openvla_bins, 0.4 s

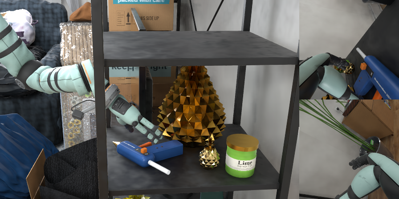R -387 45 493, 89 -21 40, 43 67 -60, 81, tips 13 -10 103, 18 89 104, 3 90 105. L -16 87 910, 47 64 61, -68 -18 71, 81, tips 13 10 103, 18 -89 104, 3 -90 105. Camera 1125, 1 -94 -33

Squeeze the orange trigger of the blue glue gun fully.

128 128 128 128 128 128 255 128 128 128 128 128 128 128 128 128 128 129 130 128 128 128 255 128 128 128 128 128 128 128 128 128
